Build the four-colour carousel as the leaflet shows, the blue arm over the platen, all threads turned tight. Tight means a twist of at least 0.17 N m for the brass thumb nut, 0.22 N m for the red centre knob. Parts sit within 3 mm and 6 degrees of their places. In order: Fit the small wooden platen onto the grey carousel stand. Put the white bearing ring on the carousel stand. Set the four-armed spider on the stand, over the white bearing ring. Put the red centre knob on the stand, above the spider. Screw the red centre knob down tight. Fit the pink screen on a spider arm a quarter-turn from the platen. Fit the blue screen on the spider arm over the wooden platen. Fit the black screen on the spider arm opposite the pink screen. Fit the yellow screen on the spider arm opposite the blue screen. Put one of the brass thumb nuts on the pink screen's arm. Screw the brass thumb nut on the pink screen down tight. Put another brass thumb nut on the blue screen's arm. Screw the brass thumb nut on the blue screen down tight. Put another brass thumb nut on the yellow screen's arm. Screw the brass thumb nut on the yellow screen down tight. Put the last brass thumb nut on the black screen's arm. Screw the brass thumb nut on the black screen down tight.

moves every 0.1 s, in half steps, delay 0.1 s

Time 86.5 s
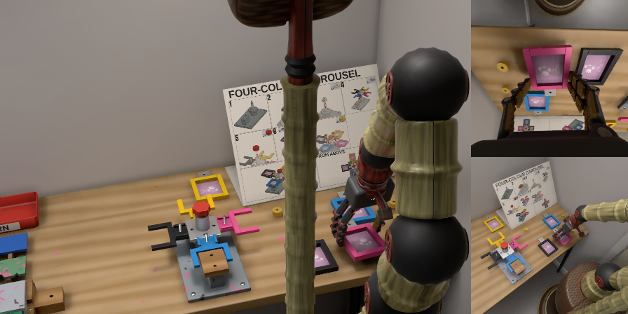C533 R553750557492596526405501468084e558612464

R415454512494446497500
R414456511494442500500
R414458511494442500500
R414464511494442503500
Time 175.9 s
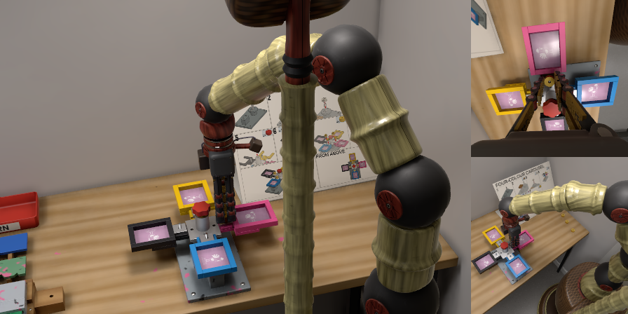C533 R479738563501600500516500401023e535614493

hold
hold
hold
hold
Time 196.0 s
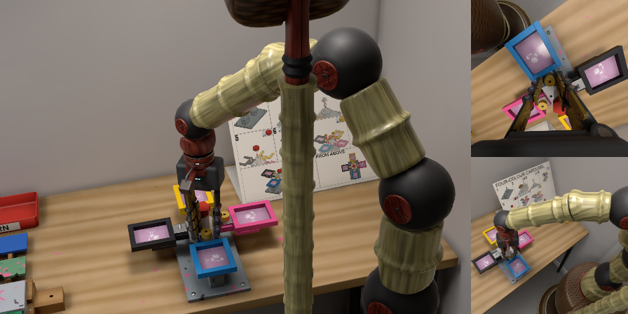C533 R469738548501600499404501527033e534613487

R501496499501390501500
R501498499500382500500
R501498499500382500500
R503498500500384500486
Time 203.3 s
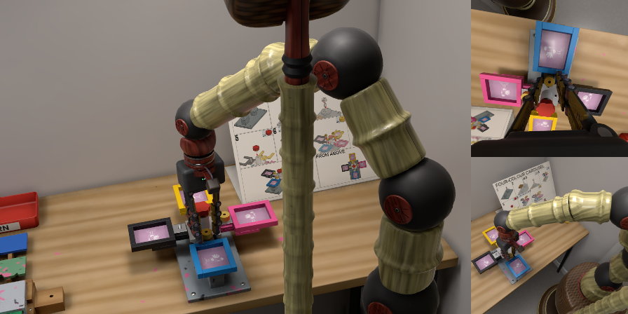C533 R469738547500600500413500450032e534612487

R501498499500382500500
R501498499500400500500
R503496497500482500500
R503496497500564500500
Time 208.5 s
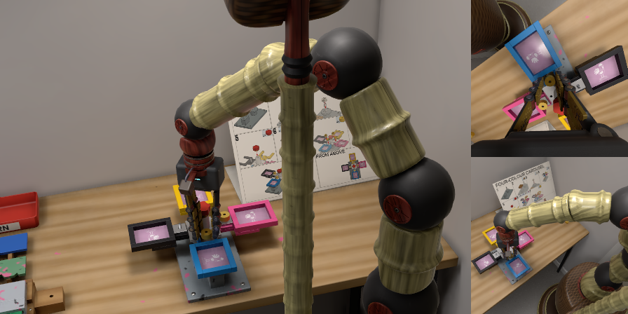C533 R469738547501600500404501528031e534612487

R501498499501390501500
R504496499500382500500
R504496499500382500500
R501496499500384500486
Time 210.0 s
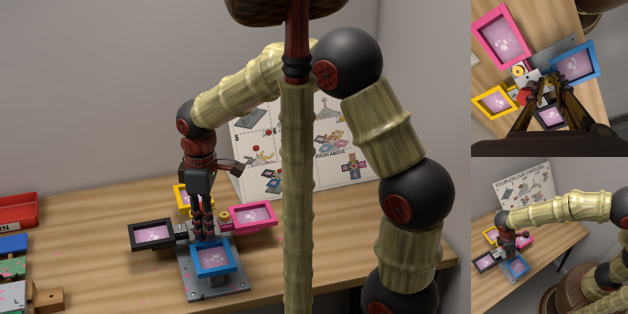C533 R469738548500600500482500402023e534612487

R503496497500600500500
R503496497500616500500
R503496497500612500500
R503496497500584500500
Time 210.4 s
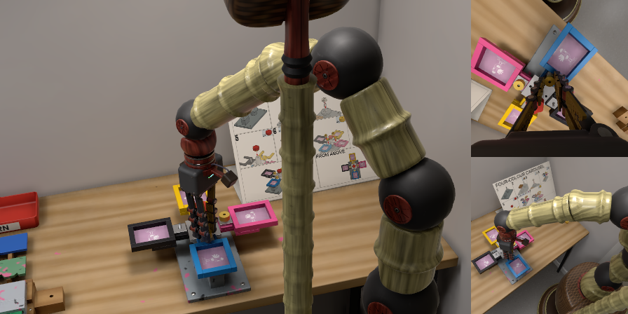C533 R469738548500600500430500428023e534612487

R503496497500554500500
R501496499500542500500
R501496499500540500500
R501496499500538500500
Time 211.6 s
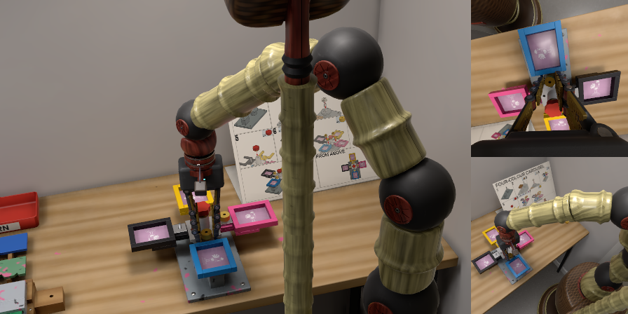C533 R469738547500600500402500481029e534612487

R503496500500382500486
R503496500500382500500
R501498499500400500500
R503496497500482500500
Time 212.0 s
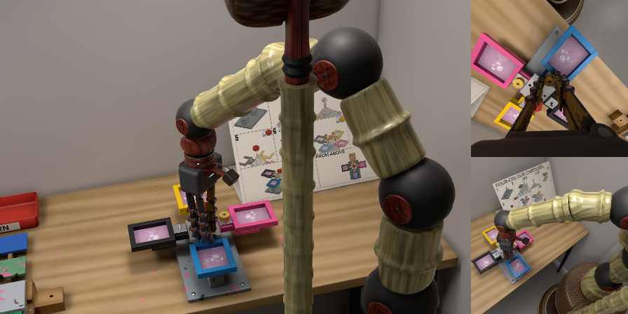C533 R469738548500600499453500412024e534612487

R503496497500570500500
R503496497500610500494
R503496497500618500500
R503496497501618499500
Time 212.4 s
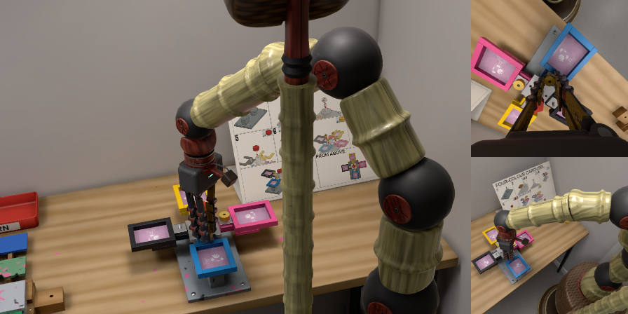C533 R469738548500600499430500428023e534612487

R501496496501616499510
R501496496500616500509
R503496497501602501500
R503496497500520500500
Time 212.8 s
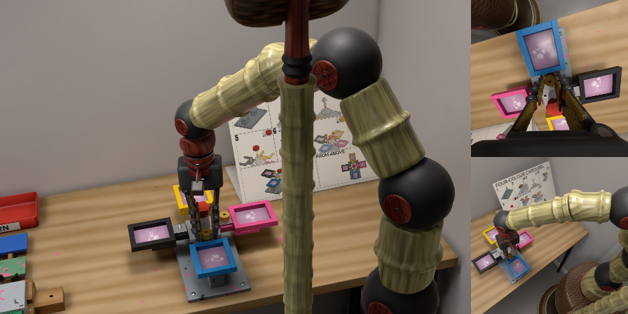C533 R469738548501600500400501509023e534612487

R503496497500430500500
R501498499499390501500
R501498499499382501500
R503496500500382500500
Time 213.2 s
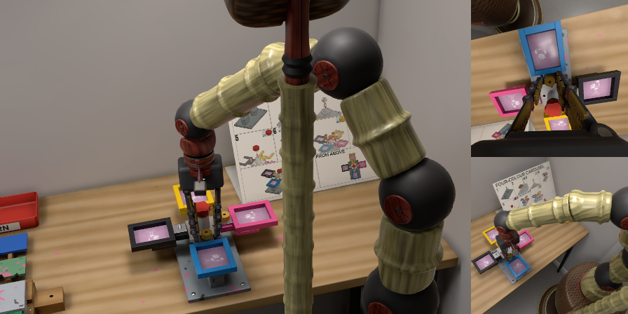C533 R469738547500600500402500481032e534612487

R503496500500382500486
R501496499500384500500
R501498499501400501500
R501496499501482501500
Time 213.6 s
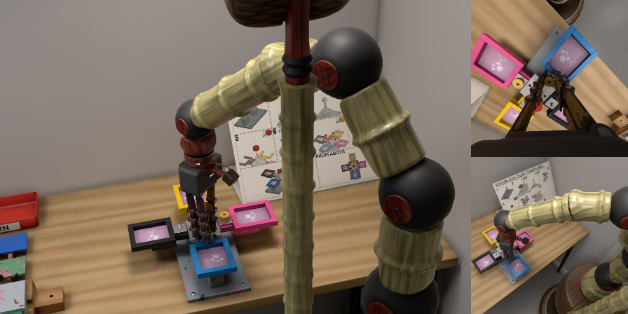C533 R469738548501600499453500412023e534612487

R500496497500570500500
R500496497500610500494
R503496497500616500500
R503496497500616500500
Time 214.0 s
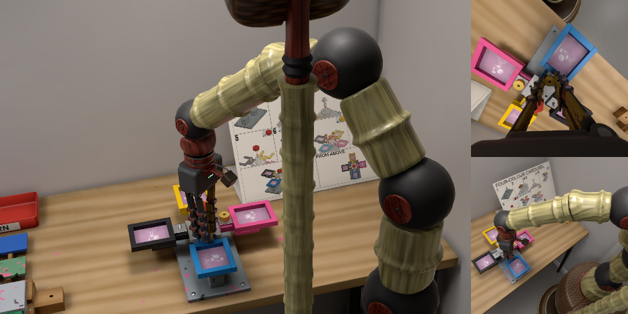C533 R469738548501600500430500429023e534612487

R503496497500618500510
R503496497501618501509
R503496497501602501500
R503496497500518500500
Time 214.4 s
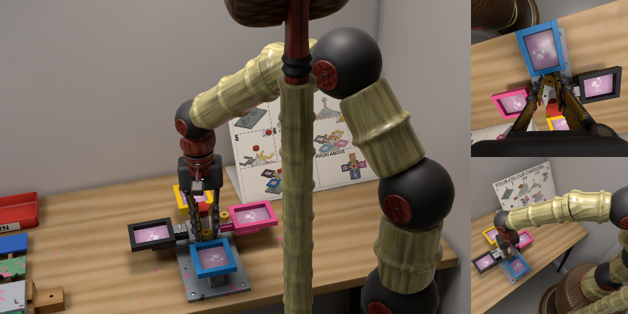C533 R469738547501600500400501509023e534612487

R501496499500430500500
R501496499500390500500
R503496500500382500500
R503496500500382500500
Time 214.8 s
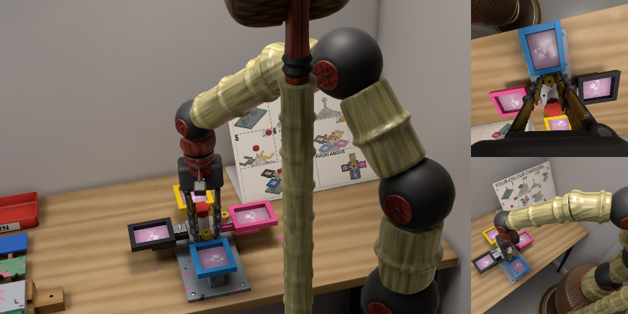C533 R469738547501600500402501481032e534612487

R501498499500384500486
R503498497500384500500
R503496497500398500500
R503496497500480500500
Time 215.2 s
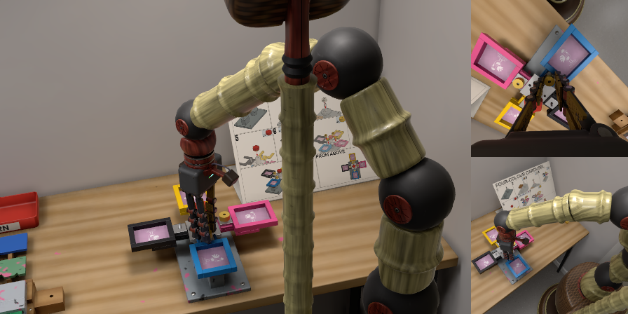C533 R469738548500600500453500412024e534612487

R503496497500570500500
R503496497500610500494
R503496497500614500500
R503496497500586500500
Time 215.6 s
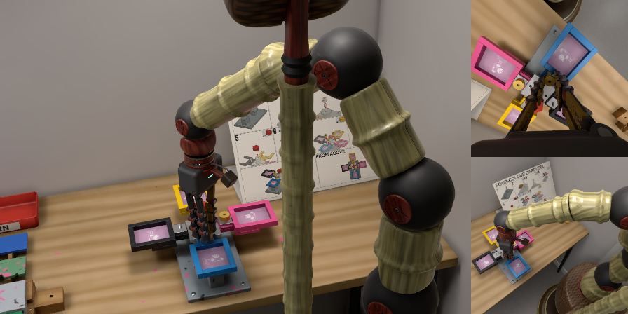C533 R469738548500600500431500428023e534612487

R503496497500556500500
R503496497500542500500
R503496497500538500500
R503496497500538500500
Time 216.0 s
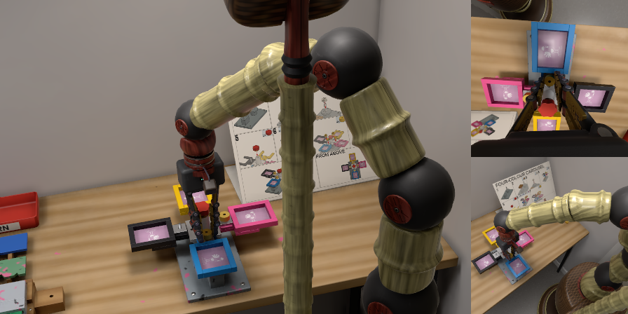C533 R469738548500600500404500471023e534612487

R503496497500544500510
R503496497500572500509
R503496497500584500500
R503496497500516500500
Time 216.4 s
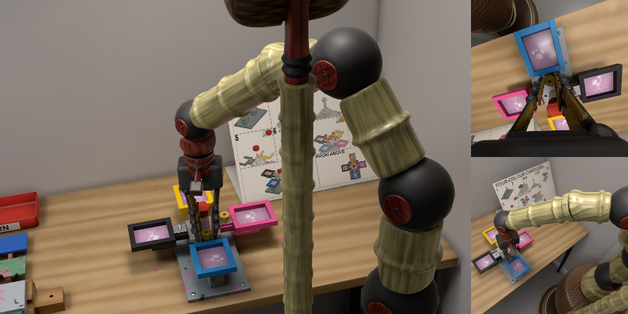C533 R469738548501600500401501511023e534612487

R501496499500430500500
R501496499500390500500
R501496499500382500500
R503496500500382500500
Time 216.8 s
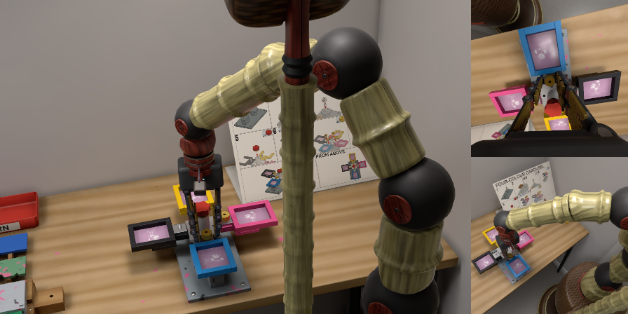C533 R469738547501600500402501481032e534612487

R503496500499382501486
R501496499499384501500
R501498499500400500500
R503498497500482500500
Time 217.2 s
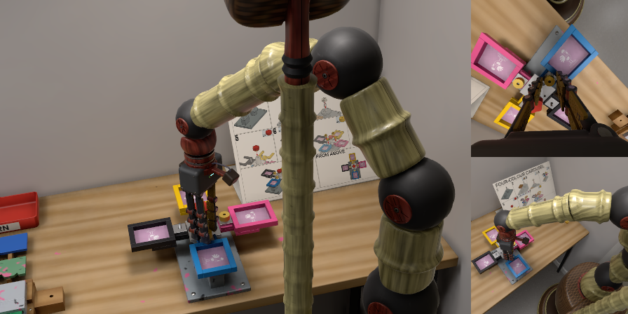C533 R469738548500600499453499412032e534612487

R503496497501570501500
R503496497501610501500
R501496496500618500500
R501496496499618499500
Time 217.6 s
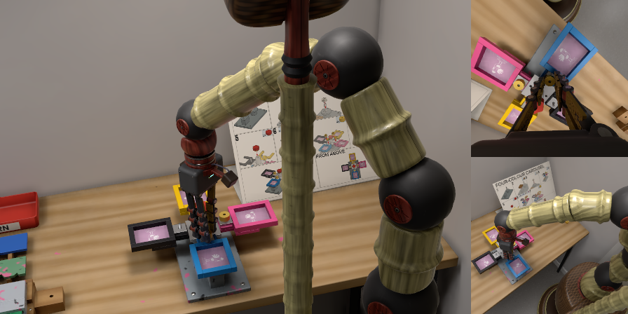C533 R469738548500600500430500428023e534612487

R501496496500612500509
R501496496500584500500
R503496497500556500500
R503496497500542500500
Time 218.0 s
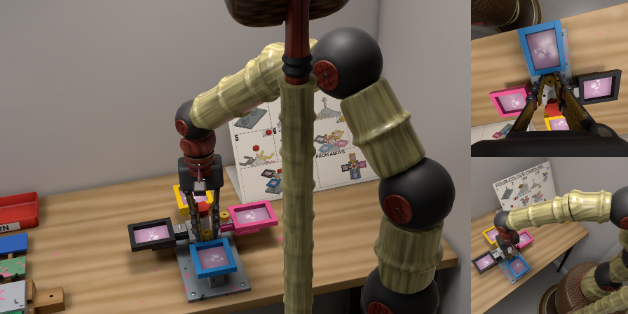C533 R469738548501600500400501498023e534612487

R503496497500538500500
R501496499500538500500
R501496499501528501500
R501496499501472501500
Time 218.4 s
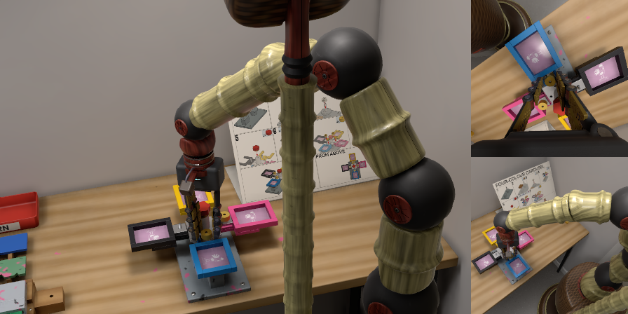C533 R469738547501600500404501529032e534612487

R503496497500414500500
R503496500500388500500
R503498500500382500500
R501498499500382500500
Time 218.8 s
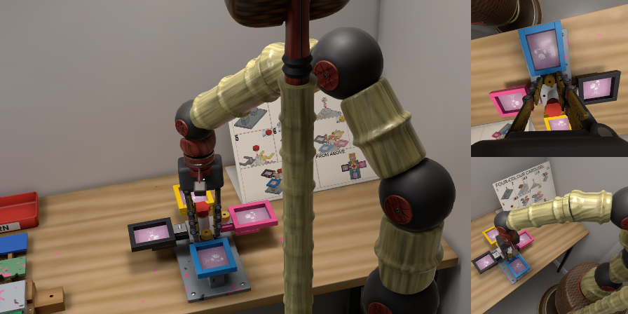C533 R469738547500600500402500481032e534612487

R503496497500384500486
R501496499500384500500
R503496500500390500500
R503498500500432500500
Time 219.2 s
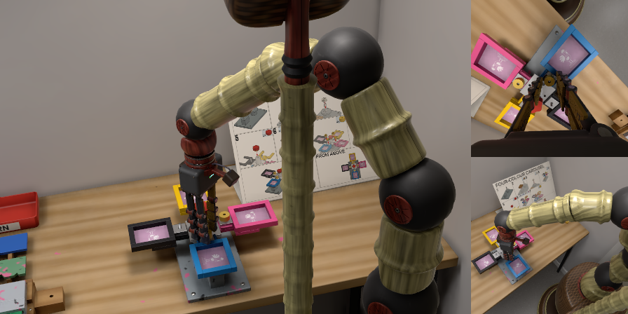C533 R469738547500600500453500412032e534612487

R501496499500476500500
hold
hold
R503496497
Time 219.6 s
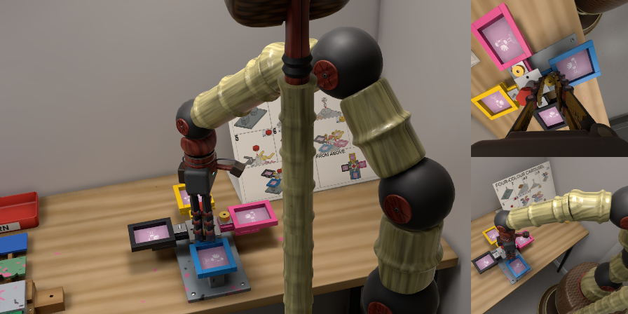C533 R469738548500600500482500402023e534612487

R503496497500500500494
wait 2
R503496497500550500500
R503496497500600500500
R503496497500616500500
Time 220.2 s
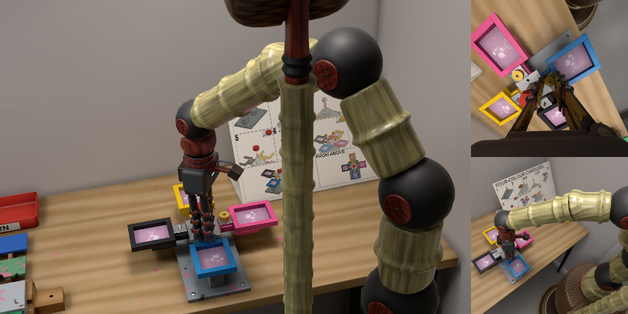C533 R469738548500600500457500410023e534612487

R501496499500612500500
R501496499500496500500
hold
hold
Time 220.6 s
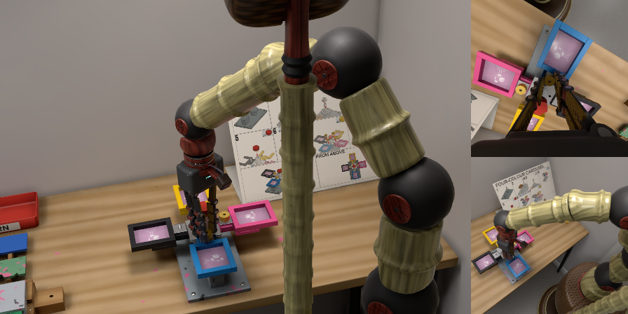C533 R469738548500600500431500428023e534612487

R504498496500498500500
hold
R504498496500500500490
hold
hold
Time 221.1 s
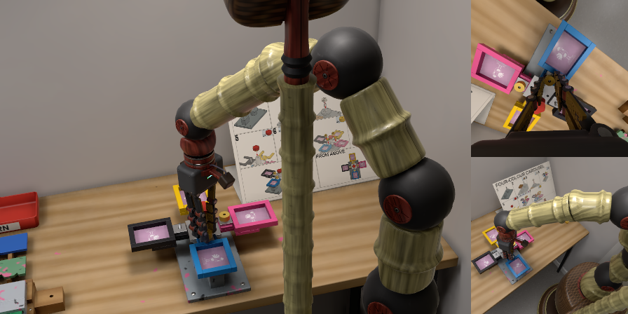C533 R469738548500600500432500427023e534612487

hold
hold
hold
R504498496499512499500
R506498494499524499500
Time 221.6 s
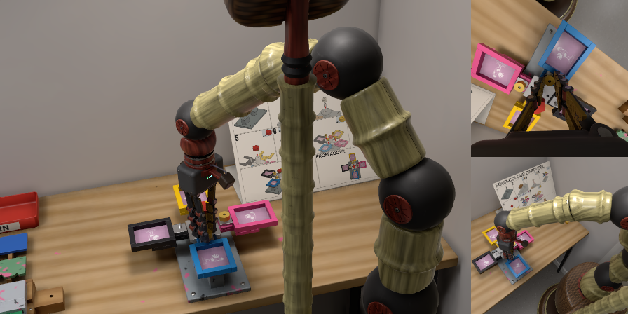C533 R469738548500600500432500427022e534612487

R506498494497530500500
R504498496499530501500
R504496496500522500500
R503496494499514499500
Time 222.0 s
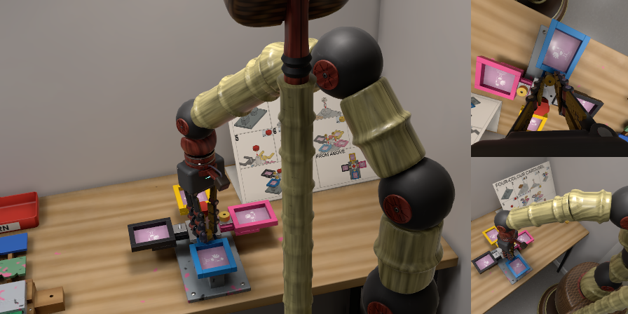C533 R469738548500600500419500441023e534612487

R503496494499512499500
R503498494500512500500
R503498494500510500500
R503498494499512501500
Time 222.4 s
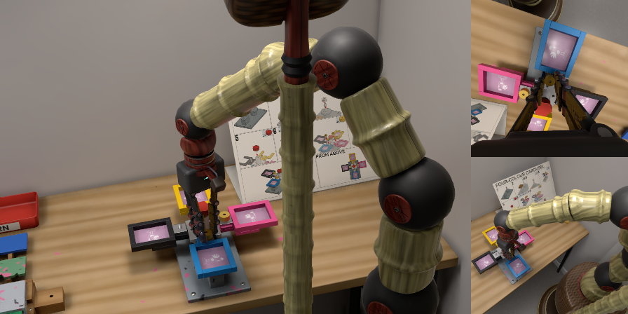C533 R469738548500600500414500449023e534612487

R504498496497520500500
R504498496499526499500
R501498496500528500500
R501496496500530500500
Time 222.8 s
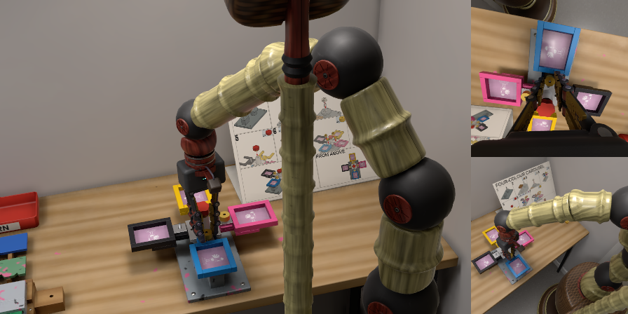C533 R469738548500600500408500460023e534612487

R503496497499532501500
R503496497499530501500
R503498497500530500500
R503498497500530500500
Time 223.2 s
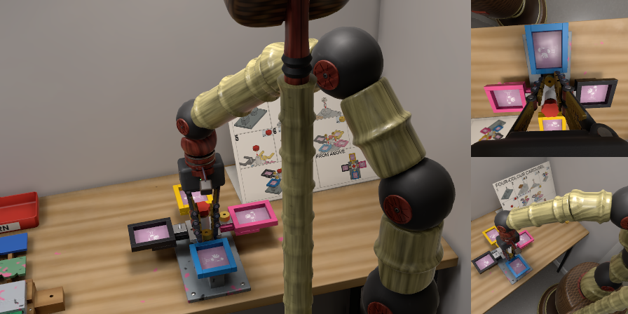C533 R469738547500600499402500482022e534612487

R504498499500530500500
R504498499500528500500
R504498499500522500500
R503496497500492500500
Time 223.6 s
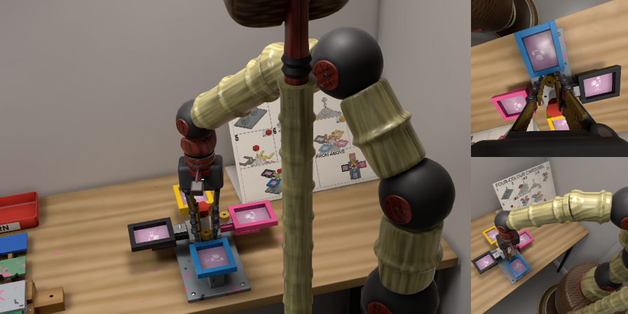C533 R469738547500600500400500503023e534612487

hold
hold
R503496500
hold
R503496500500502500500
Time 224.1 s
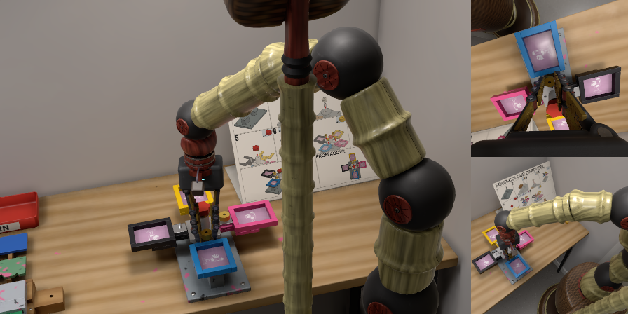C533 R469738547500600499400500499022e534612487

R503496500500508500500
R503496500500512500500
R503496500500514500500
R503496497501512501500
